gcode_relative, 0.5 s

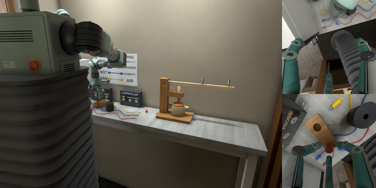R 547 13 921, 0 0 -100, -100 7 0, 45, tips 0 -30 147, 26 15 147, -27 16 147. L 432 136 1217, 0 0 -100, 0 -100 0, 142, tips 0 82 147, 71 -41 147, -71 -41 147. Base. Camera -590 -536 1296, 94 18 -28, 19 -98 -1

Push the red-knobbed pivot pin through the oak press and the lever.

T1 G91 G1 X0.0 Y0.1 Z-0.8 A0.0 B0.0 C0.0 S29.9
T1 M100 (thumb) 0.0 4.1 -0.7
T1 M100 (index) -5.6 -2.7 -2.3
T1 M100 (middle) 5.2 -3.1 -1.1
